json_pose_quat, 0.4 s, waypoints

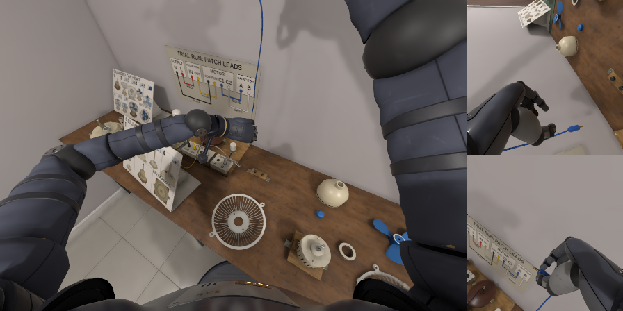R 667 -23 695, 28 16 -95, 93 -28 23, 0, tips 16 36 124, 16 58 126, 7 45 63, -10 43 56, -22 42 51. L 564 -51 316, 74 -27 -62, 34 94 0, 14, tips 15 -26 124, 15 -67 126, 6 -43 74, -10 -41 66, -21 -39 59. Base. Head 0 50. Camera 127 0 712, 64 0 -77, 0 -100 0
{"right": {"position": [0.667, -0.023, 0.695], "rotation": [0.021, 0.783, 0.600, 0.161], "gripper": 0.000, "thumb": [0.016, 0.036, 0.124], "index": [0.016, 0.058, 0.126], "middle": [0.007, 0.045, 0.063], "ring": [-0.010, 0.043, 0.056], "little": [-0.022, 0.042, 0.051]}, "left": {"position": [0.564, -0.051, 0.316], "rotation": [0.431, 0.156, 0.885, -0.077], "gripper": 0.014, "thumb": [0.015, -0.026, 0.124], "index": [0.015, -0.067, 0.126], "middle": [0.006, -0.043, 0.074], "ring": [-0.010, -0.041, 0.066], "little": [-0.021, -0.039, 0.059]}, "base": [0.000, 0.000, 0.000], "head": [0.001, 0.871]}

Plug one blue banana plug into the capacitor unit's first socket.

{"right": {"thumb": [0.018, 0.053, 0.118], "index": [0.019, 0.042, 0.119], "middle": [0.007, 0.044, 0.063], "ring": [-0.011, 0.042, 0.056], "little": [-0.021, 0.042, 0.050]}, "left": {"position": [0.605, -0.069, 0.306], "rotation": [0.424, -0.007, 0.905, 0.031]}, "head": [0.001, 0.870]}
